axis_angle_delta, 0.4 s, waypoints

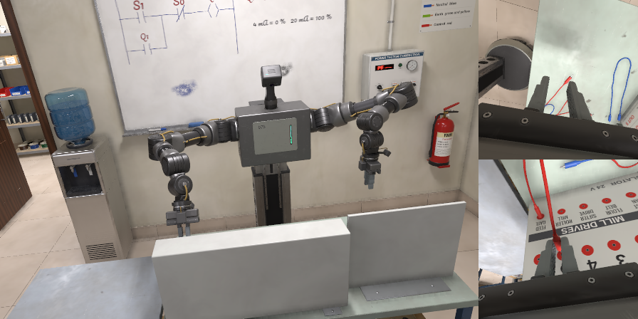R 700 -431 230, 49 -1 -87, 2 100 0, 11. L 400 360 212, 0 0 -100, 100 0 0, 30. Base. Camera 1724 -261 960, -92 4 -39, 8 99 -9

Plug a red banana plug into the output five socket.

right position: 1.2 0.0 0.0; rotation: 0.05 0.04 1.00 0.5; gripper: 0.0
left position: 0.0 0.0 0.0
base: 0.0 0.0 0.0
